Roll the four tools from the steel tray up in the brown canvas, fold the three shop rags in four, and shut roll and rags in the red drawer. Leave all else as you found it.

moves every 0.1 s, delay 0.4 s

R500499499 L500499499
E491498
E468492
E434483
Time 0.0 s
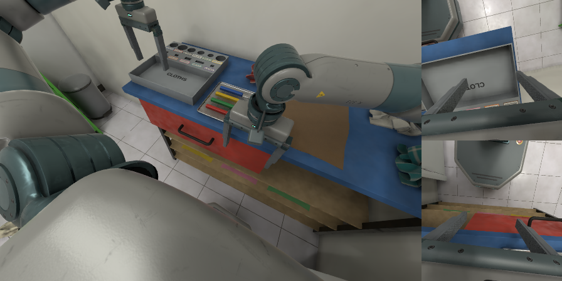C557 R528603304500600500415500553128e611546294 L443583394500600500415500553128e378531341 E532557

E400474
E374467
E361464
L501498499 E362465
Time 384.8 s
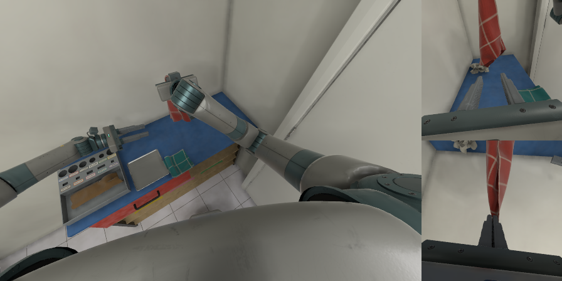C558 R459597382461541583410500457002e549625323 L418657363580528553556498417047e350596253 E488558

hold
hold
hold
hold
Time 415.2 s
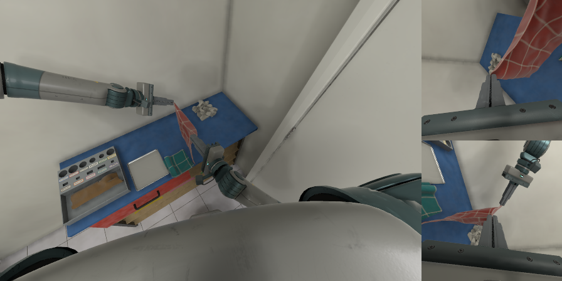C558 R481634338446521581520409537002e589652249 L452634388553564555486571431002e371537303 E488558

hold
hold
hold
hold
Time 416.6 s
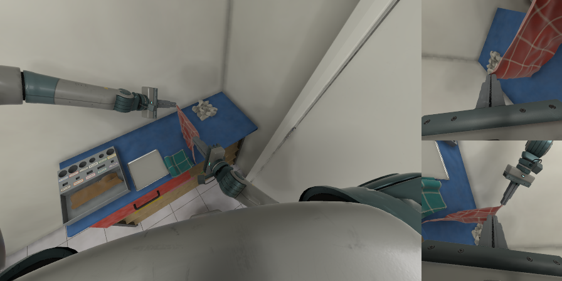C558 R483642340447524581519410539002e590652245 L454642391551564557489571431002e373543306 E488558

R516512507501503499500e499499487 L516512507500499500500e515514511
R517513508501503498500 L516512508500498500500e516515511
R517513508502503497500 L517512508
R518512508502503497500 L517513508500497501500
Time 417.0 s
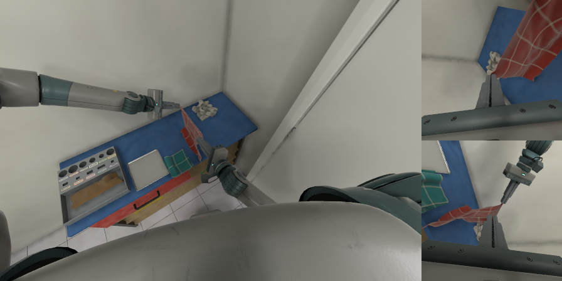C558 R488646342450524583520410539002e590651241 L458646394551564558489571431002e377547309 E488558

R517512508502503497500 L518512508
R518513508502503497500 L518512508501497500500
R518513508502503497500e502499493 L517512508501497500500
R518513508502502497500e498499489 L517513508
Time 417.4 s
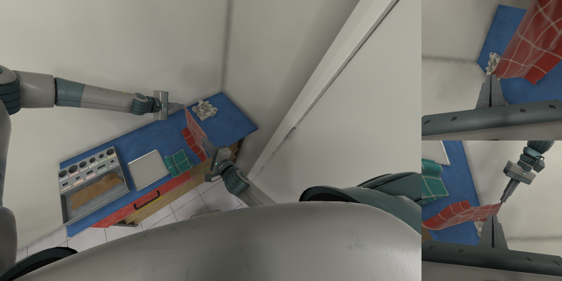C558 R493650345453524585519409537002e591651237 L463650396550564558490571430002e381551312 E488558

R518513508502502497500 L517512509500497500500
R517513508502502497500 L517513508
R517514508501503497500 L517513508500497500500
R517515508500503496500 L517514508
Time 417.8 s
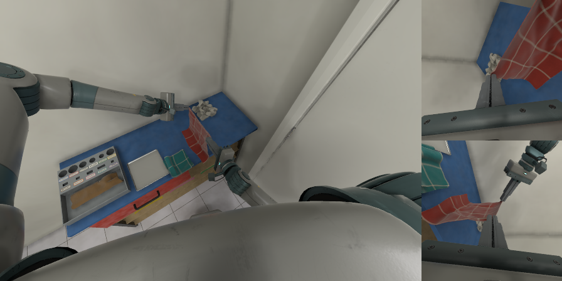C558 R498654347456524586517408535002e592650235 L468654399548564560492571430002e386556315 E488558

R517515508500503497500 L516516508
R517516507500503496500 L516516508500498500500
R517517508500503497500 L516516508
R516517507499503497500 L517516507501498500500
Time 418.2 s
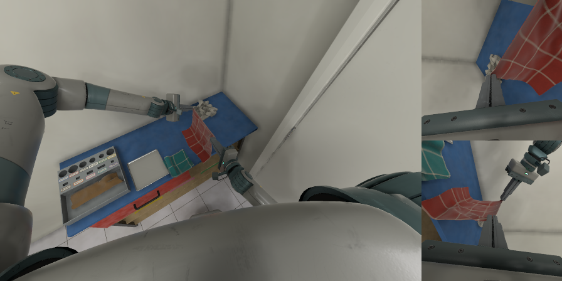C558 R503659350458524588515407533002e591650232 L474659402546564561494571430002e392560318 E488558

R516517507499503497500 L516516508501498501500
R517516507499503497500e505500505 L516517508501498501500
R516517507499502496500e505500505 L516517508500498500500
R517517508500502496500e504500505 L516516508500498500500
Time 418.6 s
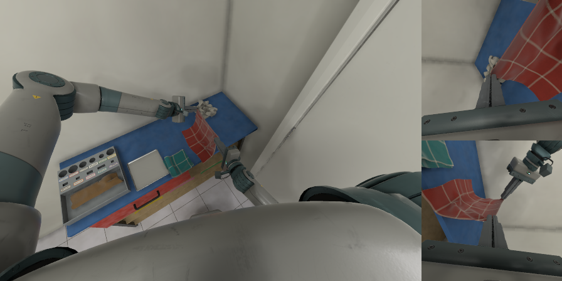C558 R508664353462526589513406533002e592649231 L479664405545564562495571430002e398565320 E488558

R516516508499502497500 L516516508500497500500
R516516508499503497500 L516516508
R516516508499503497500e494501499 L515516507
R515516507500503497500e489502495 L515516507500498500500
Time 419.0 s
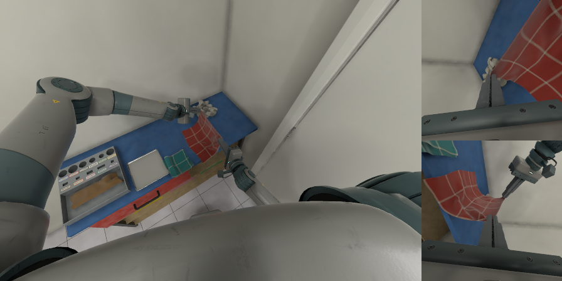C558 R513669356465528589510406534002e592649231 L484670408544564563496571430002e405570322 E488558

R511512504e490502494 L510510505
R507506502e493502497 L506506502
Re497501499
hold
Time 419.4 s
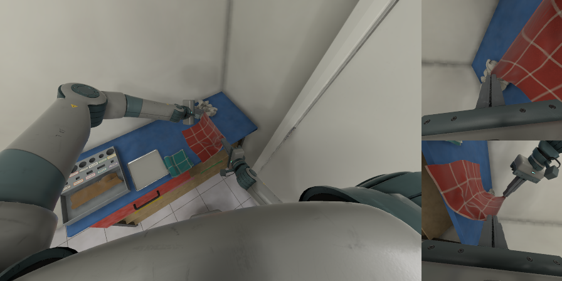C558 R518675358468530590508406534002e593649231 L488675410543564564498571430002e412575323 E488558

hold
hold
hold
hold
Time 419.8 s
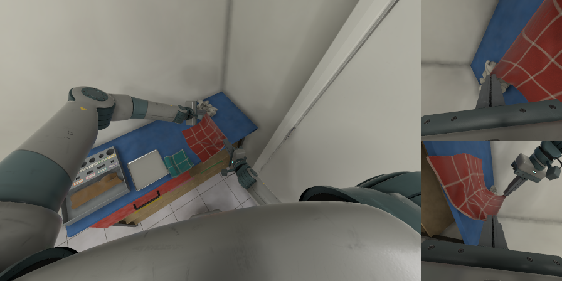C558 R520677360470530590507406534002e590650230 L491677411542564564499571430002e416578323 E488558

R498499498 L499499499
L498499499
hold
hold
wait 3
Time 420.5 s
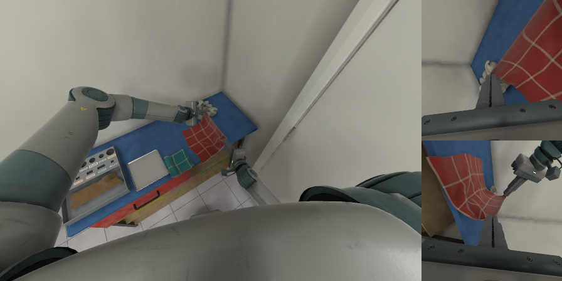C558 R520677360470530590507406534002e590650230 L491678411542564564499571430002e416578323 E488558

hold
R493490495500499501500 L493490495500501500500
R487482490500498502500 L487482490
R481474487501497503500 L481474487501502500500
R479472485501496504500 L479472485500503500500
R478471485501496504500 L478470485500503500500
R478471485502496504500 L478470485500503500500
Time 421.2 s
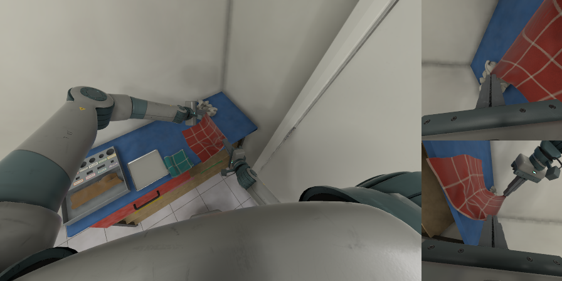C558 R519676359470530590508406534002e590650229 L490677411542564564498571430002e415578323 E488558

R478471485502496504500 L478471485500503500500
R478471485501496505500 L479471484500503500500e471476492
R478471485501496505500e500501504 L479471484500503500500
R478471485501496505500e500501505 L479471485500503500500
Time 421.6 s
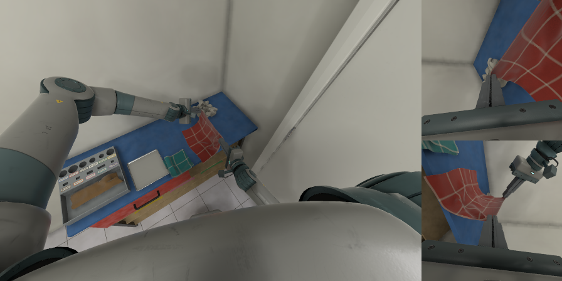C558 R513668355465529589510406534002e591649229 L483668407544564563496571430002e406570323 E488558

R478474485501496504500e498502504 L480473485
R479476485501497504500e496502502 L480476485500503500500
R480478484501497504500e495502500 L481478484500503500500
R481479484501497505500e494502499 L480480483500503500500
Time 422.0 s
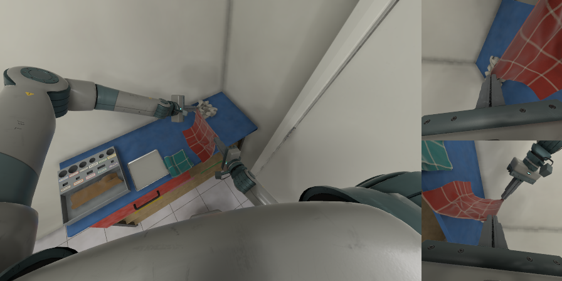C558 R506660351460526588513407534002e591649229 L477660402545564562494571430002e397562320 E488558

R480479484500497505500e493502499 L481479483500503500500
R481480484500497505500 L481480484500503500500
R481479484500497505500 L481479484
R481480484500497504500 L481480484500503500500
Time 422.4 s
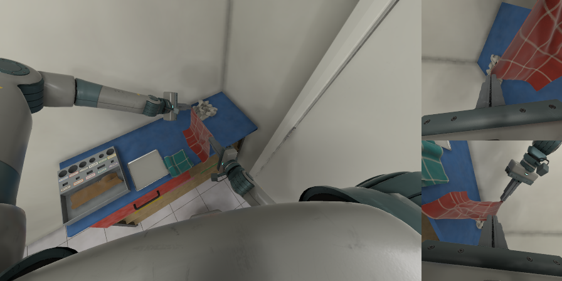C558 R500652346456524587516407533002e590650229 L471652398547564561492571430002e389555317 E488558

R481480484500497504500 L481480484
R481480484500496504500 L482480484500503500500
R485483486 L486483486
R490487489501497503500 L490487488
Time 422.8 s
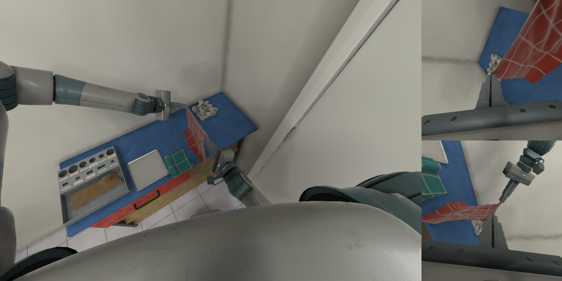C558 R494646342452522585520408534002e588650228 L465646393549564559491571431002e382549313 E488558

R493490490 L493490490
R495492491502498501500 L495492491
R496492491501498501500 L496492491
R496493492501498501500 L496493492
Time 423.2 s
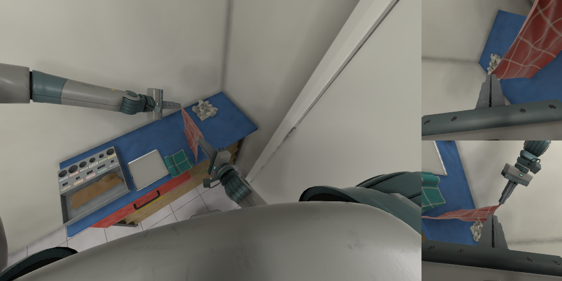C558 R489641337449520583522409535002e585651227 L459641389550564558489571431002e376543308 E488558

R498497494 L498497494
R499502497500499500500 L500502497
R501506499e505500505 L501506499
R502508500e505500505 L502508500
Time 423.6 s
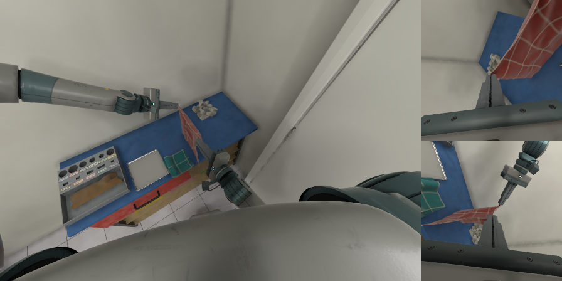C558 R487638335447518583522409535002e585651226 L457638386550564558489571431002e373540306 E488558

R502508500e504500504 L502508500
R503509500499500499500e502499501 L503509500
R506510501499501499500e502499499 L505509501
R509511503499502499500e502498497 L509511503
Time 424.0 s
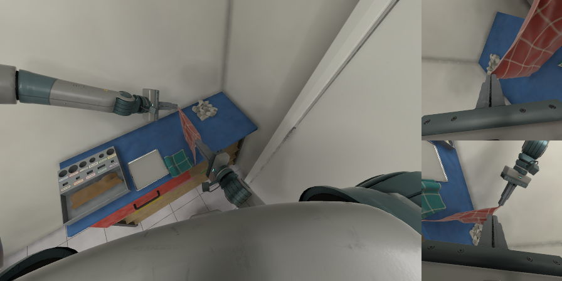C558 R486639334446518582522409535002e585650226 L457639386550564558489571431002e373541305 E488558

R512512505499503500500e502499496 L511511505500500500500
R513512506499503500500e501499496 L513512506
R514512506499503499500 L513512506
R513512506499503499500 L514511506
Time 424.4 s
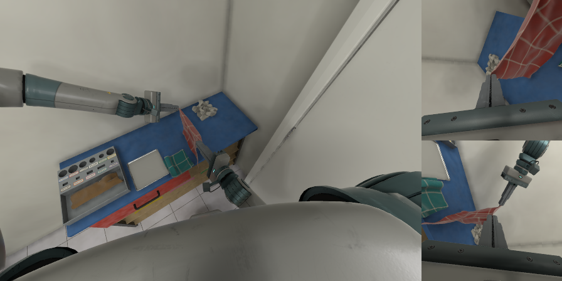C558 R487642334446520582521409536002e587650227 L458642386550564558489571431002e373543306 E488558

R515512507500503498500 L515512507500499500500
R516513507500503498500 L516512507
R517513508501503497500 L517512508500498500500
R518513508501503496500 L517512508500498500500
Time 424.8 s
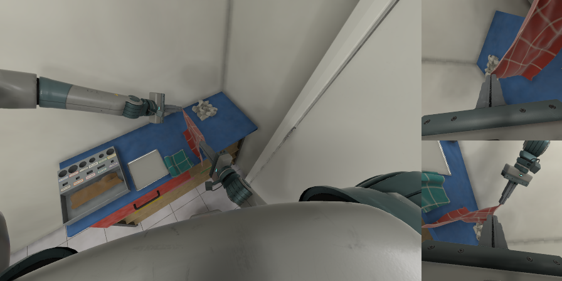C558 R491646336449521583522409536002e587650225 L461646388551564558489571431002e376547308 E488558

R518513508501503496500 L517513508500497500500
R518513508501503496500 L517512508
R517512508501503496500e507498503 L518512508500497500500
R517512508501503496500e507498504 L518512508
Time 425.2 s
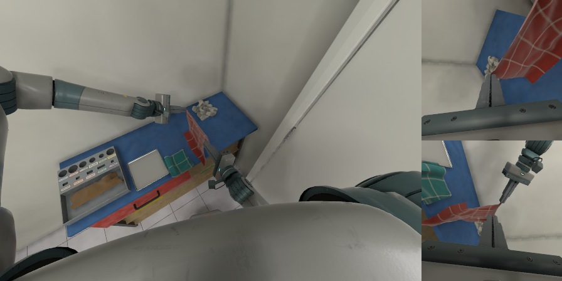C558 R495650339452522585520409535002e588649224 L466650391550564558490571430002e380551312 E488558

R517512508501502496500e507498504 L517512509501497501500
R518513509500502496500 L517513508501497501500
R517514508500502496500 L517514508
R517515508500503497500 L517515508500498500500e518520507
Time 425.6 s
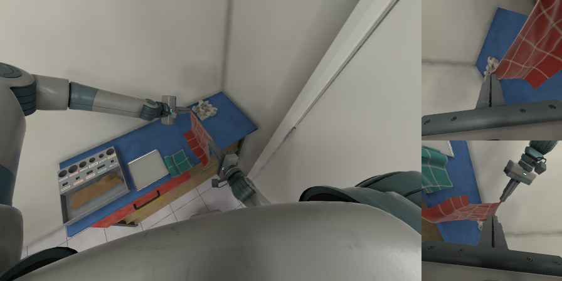C558 R501654342455523586517408534002e590648223 L471654394548564559492571430002e386555315 E488558

R516516508500503497500 L516516508500498500500e519520507
R516516508500503497500 L516516507500498500500e517521505
R516517508499503497500 L516516508e520519506
R517517508499503497500 L516516508500498500500
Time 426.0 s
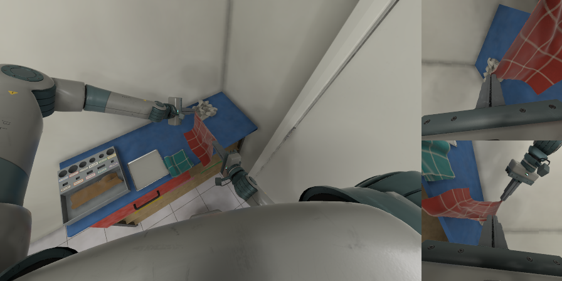C558 R506659345458525587514407533002e592648224 L477659396546564561493571430002e392559318 E488558

R517517508499503496500 L516516508501498500500
R517517508 L516517508
R516516508500502496500 L516516508500498500500
R516516508500503497500 L516516508500498500500
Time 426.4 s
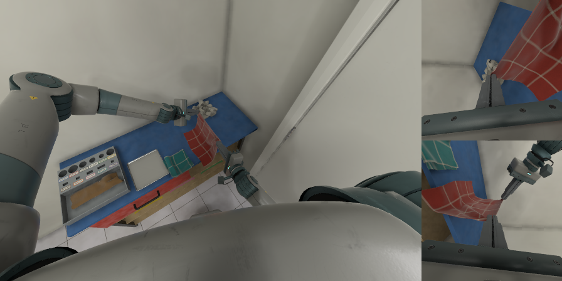C558 R511664347461527588512407533002e592648223 L482664399545564562495571430002e397565320 E488558

R516516508500503497500e502501505 L516516508500498500500
R516517507499503497500e502501505 L515516508500498500500
R517517508499503496500e503501506 L516516508500498500500
R516516507e500501504 L515515507501498500500
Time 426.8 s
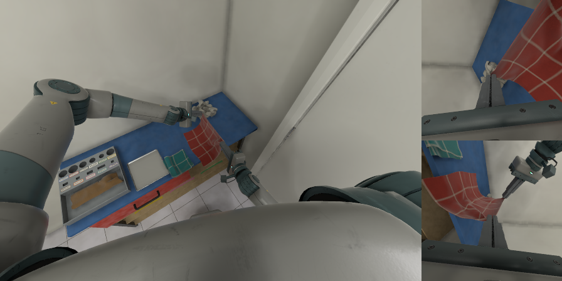C558 R516670350465529589510406534002e592648223 L486670402544564563496571430002e403571321 E488558

R512512505 L511511505
R506506502500501499500 L506506502
L502501501500499500500
hold
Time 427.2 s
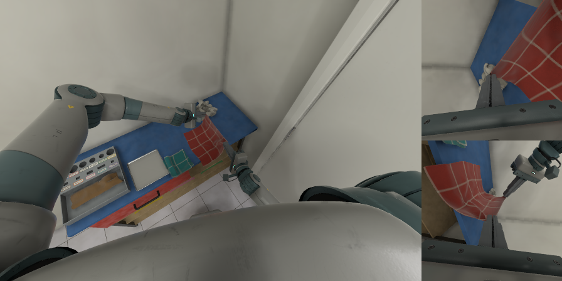C558 R521675353468530590508406534002e593648224 L491675405543564563498571430002e410576322 E488558

hold
hold
hold
Re493502497
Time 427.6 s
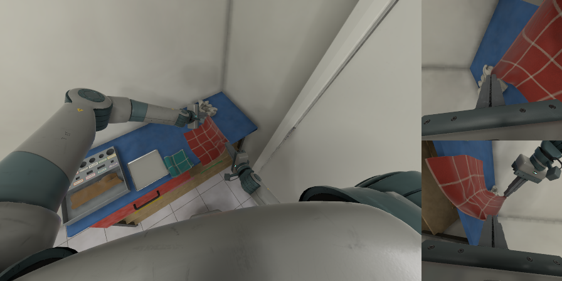C558 R523677354470531590507406535002e592648224 L494677406542564564498571430002e414579323 E488558

Re484503491
Re477504487
Re474504485
Re473503486
R498500498e474503487 L497500498
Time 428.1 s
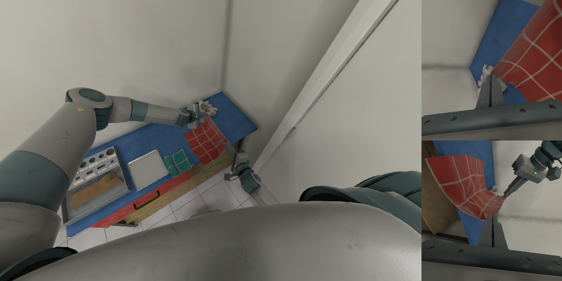C558 R523677354470531590507406535002e592648224 L494677406542564564499571430002e414579323 E488558

R492502495502499499500e476502489 L492503495501502501500
R487506492502498498500e479502490 L485506491501503501500
R482507490503497498500 L481508489501504501500
R480508489503497498500 L478508488501505501500
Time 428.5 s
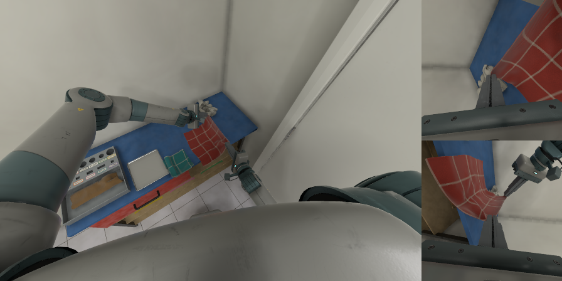C558 R523677354470531590507406535002e585649220 L494677406542564564499571430002e414579323 E488558

R480509488504497498500 L477509488501505501500
R480509488503497498500 L478509488501505502500
R481510489503496498500 L480510488501505502500
R482511489503496498500 L482511489502504501500
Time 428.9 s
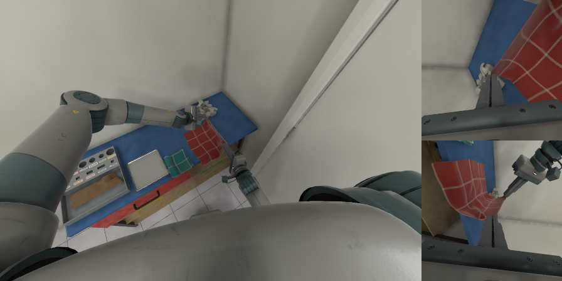C558 R519679352468530590505406533002e578649216 L490679404543564563496572430002e411580321 E488558

R484512490502496498500 L482512489502504501500
R484513490502496498500 L483512490503504501500
R484512491502496498500 L482511490503504501500
R484512491502496498500 L483512490503504501500
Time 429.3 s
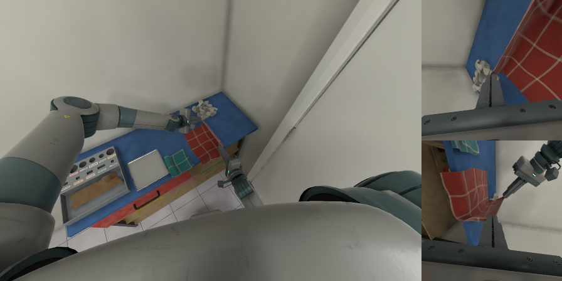C558 R513682349466527590501405530002e573649213 L483682401545564562491572431002e404582318 E488558

R484512491502496498500 L482512490503504501500
R484512491502496498500 L483512490503504501500
R484512490502496498500 L482512490503504502500
R484512490503496498500 L483512490503504501500e488514486
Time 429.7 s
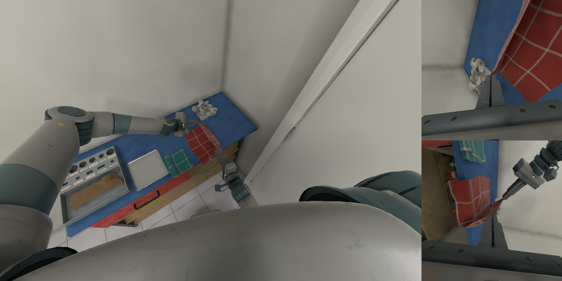C558 R508686347463526589498404527002e570649212 L478686398547563561488574434002e399587314 E488558

R484514490503496498500 L482514490503504502500e489515485
R483516490503496498500 L482515490503505501500
R483517491 L482516490503504502500
R482517491502497499500 L481516489503504501500
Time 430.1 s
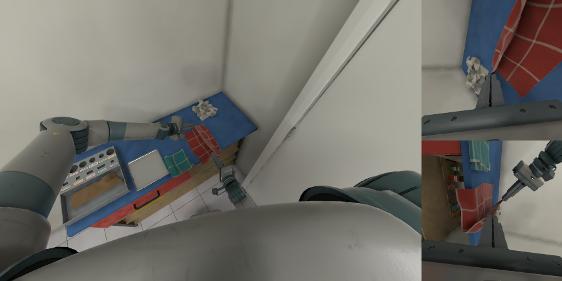C558 R503690344459525588495403525002e568649212 L472690395549562561484576437002e394592309 E488558

R482517490502497499500 L482516490504504501500
R482518490503497499500 L481516490504504502500
R482517490503497499500 L482516489504504502500
R484516491502497498500 L482515490503504502500
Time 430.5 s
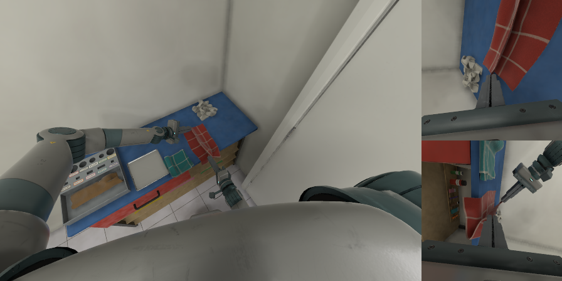C558 R498695341457523587492403522002e563649211 L467695392551561561480577440002e390598304 E488558

R489511494 L488511493
hold
L498501498501500500500
hold
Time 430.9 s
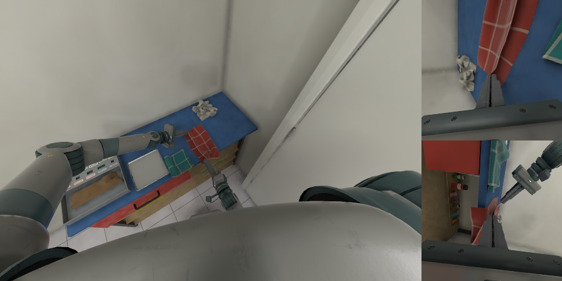C558 R492701339454521586491402519002e557650211 L461700389553559561476579444002e387606296 E488558

R501499499
hold
R501499499501500500500
hold
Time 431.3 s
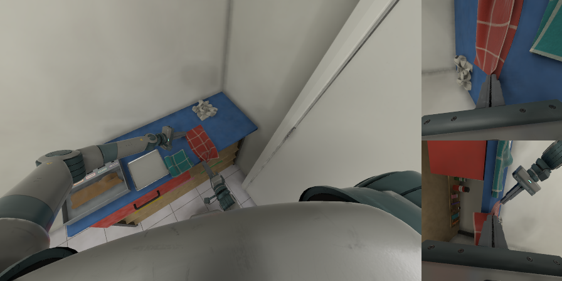C558 R490703338453522586489402519002e555650212 L459703388554559561475580445002e386610292 E488558

hold
L502499500
hold
hold
hold
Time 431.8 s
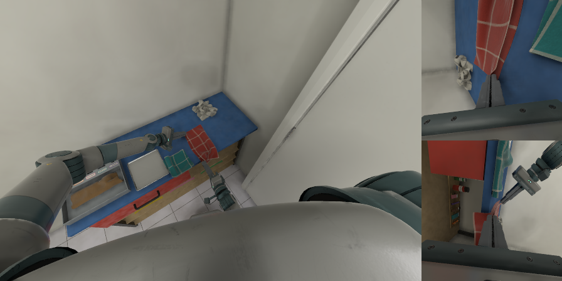C558 R490703337453521586489402518002e555650212 L459703388554559561475580445002e386611291 E488558

R496499497500500501500 L498499498
R493499495 L496499496
R489500492 L493499494
R489500492 L493498494
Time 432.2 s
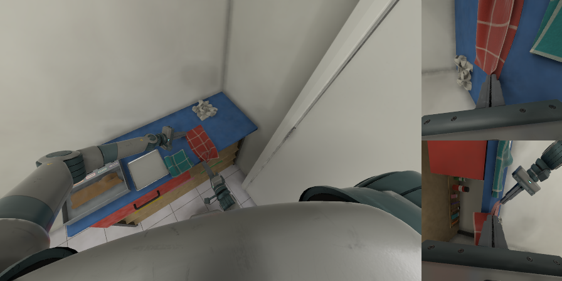C558 R490703337453521586489402518002e555650212 L459703388554559561475580445002e386611291 E488558

R492500494
hold
L500499499
R500499499
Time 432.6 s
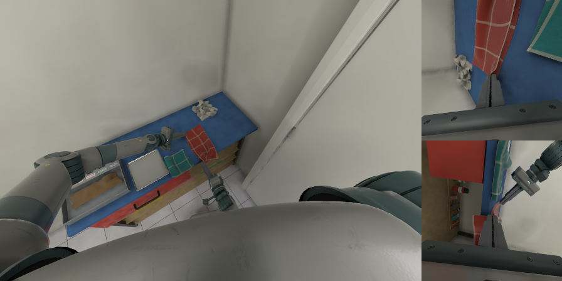C558 R488703336453521586490402518002e553649211 L457703387553559561475580445002e385611290 E488558

hold
L500499499
hold
hold
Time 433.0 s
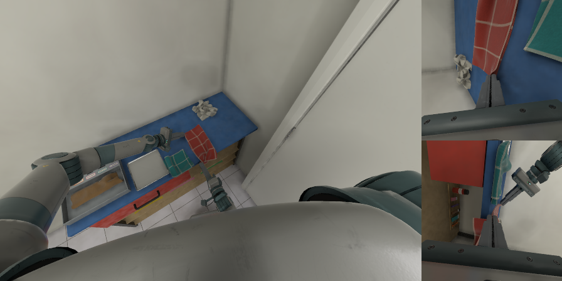C558 R486703335453521586490402518002e551649210 L456703387554559561475580445002e384611290 E488558

hold
R502500500
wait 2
R501498500500500501510 L501498500500500501510
R501496500 L502497500500500501508
R500495500 L502496501
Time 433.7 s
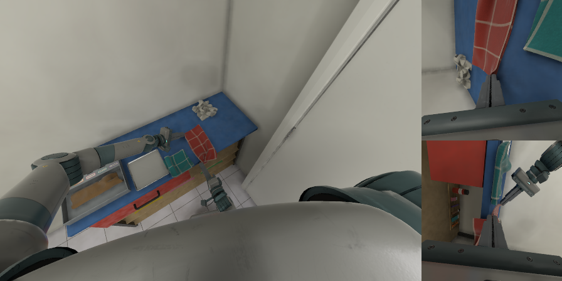C558 R486703335453521586490402518002e551649210 L456703387554559561475580445002e384611289 E488558

R500495500500500500507 L502496501500500500504
R500495500 L502496501
R501495500500500500506 L502496501500500500507
R501495500 L502496501
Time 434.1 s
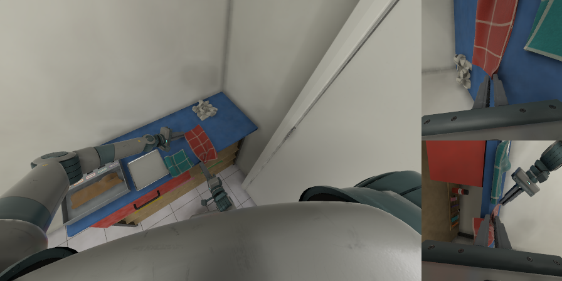C558 R486703335453521586491402518012e551649210 L456702387553559561474580445009e384610290 E488558

R501495499501500500503 L501496500
R504497493502500501500 L498493497
R508499486503500501504 L495490493
R512501481503500502500 L491487489
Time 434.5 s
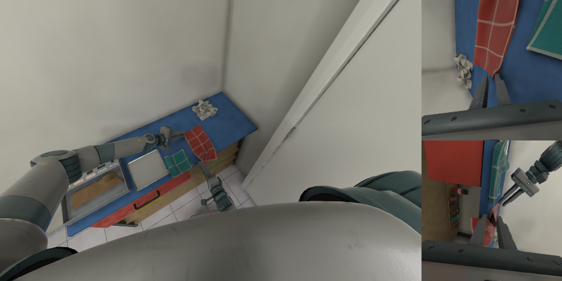C558 R486702336453521586490402519025e552649210 L457702388553559561475580445018e384609291 E488558

R514502478504500502503 L490486487
R515501478504500502500 L490485487
R514502479504500502500 L491485488
R511501485 L494490490
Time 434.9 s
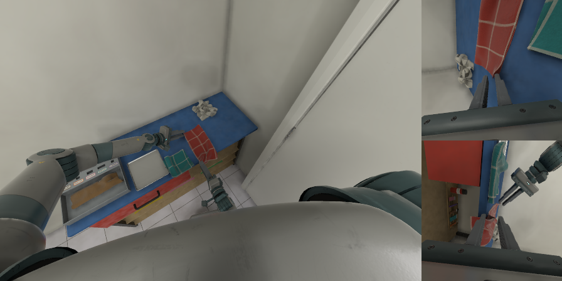C558 R487701333453519586491402517032e552648208 L456700387553559561474580445018e382607291 E488558

R507501491
L499497497
hold
R501499499
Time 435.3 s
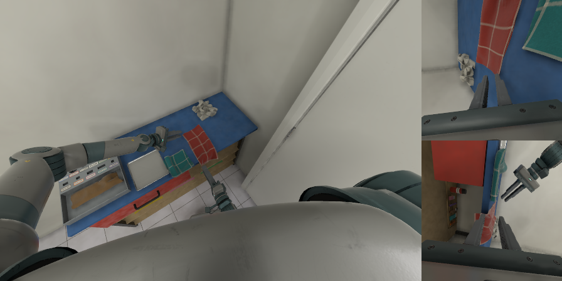C558 R492702327452515587493401513035e553646204 L452696383553559561474580445018e377603290 E488558

hold
R501499500501500501507 L500497498500500500503
R506502502503500502500 L493489493
R511505504506499504507 L484480488
R515507506508498505500 L477472484
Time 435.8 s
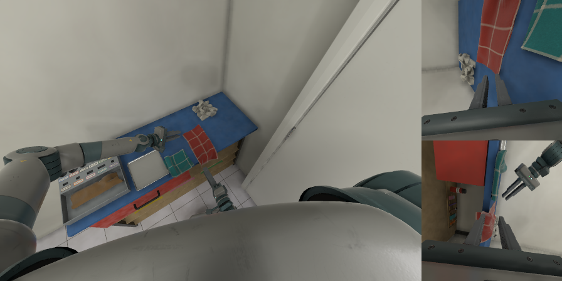C558 R493702326452514587494401512035e554646202 L452695382553559561474580445018e375601290 E488558

R517509507510498505507 L474468481500501500505
R517508507510498506500 L473466480
R518509507510498506507 L473466479
R518509507510497506500 L473465480
